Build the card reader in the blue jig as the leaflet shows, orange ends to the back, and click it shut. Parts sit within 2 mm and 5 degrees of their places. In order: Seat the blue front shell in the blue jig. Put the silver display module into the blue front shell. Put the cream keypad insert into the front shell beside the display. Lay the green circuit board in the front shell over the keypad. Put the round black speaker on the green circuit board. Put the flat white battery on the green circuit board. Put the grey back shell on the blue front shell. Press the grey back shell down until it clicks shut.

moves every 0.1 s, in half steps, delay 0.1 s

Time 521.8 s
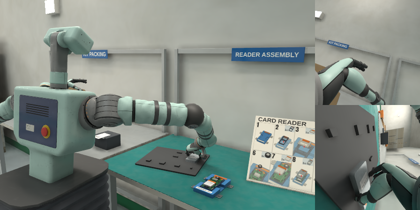C512 R547640579529580552413499550034t513508605i513572606m505537559e531563491 L391552629597523512501544410081t513510603i518411604m503411605e291584570

Rm500500497
R501490498
R501478498m500500498
R501464485
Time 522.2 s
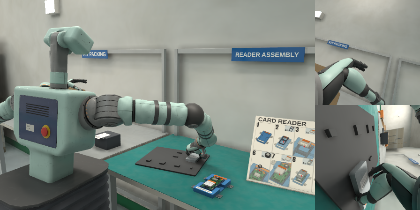C512 R547638579529580552413499549034t513508604i513572606m505537556e531562490 L391552629597523512501544410081t513510603i518411604m503411605e291584570

R502452463500502500500t500509500m500500498
R506456434502506501500
R511474402502508501500
R513488384502508501500m500501499
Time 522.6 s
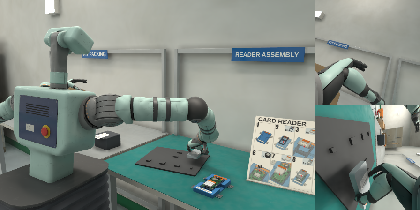C512 R549630565532579552415499553034t513508605i513572606m505537554e532554476 L391552629597523512501544410081t513510603i518411604m503411605e291584570

R512496379501508503500
R515500378501508503500
R515500378502508501500
R512498379502508501500
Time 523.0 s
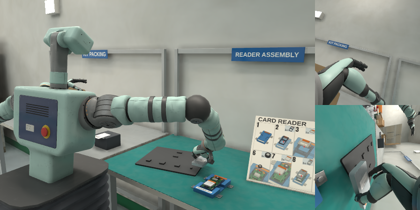C512 R552630538534579551419498558034t513508605i513572606m505538553e529549456 L391552629597523512501544410081t513510603i518411604m503411605e291584570

R512498379502508501500
R513498384502508501500
R512498394501508503500
R509504419499506502500
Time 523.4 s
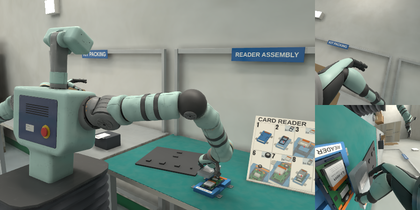C512 R555630516537578550422496563034t513508605i513572606m505538553e525543446 L391552629597523512501544410081t513510603i518411604m503411605e291584570

R506514451500504500500
R502516477
R499512491
R499504497
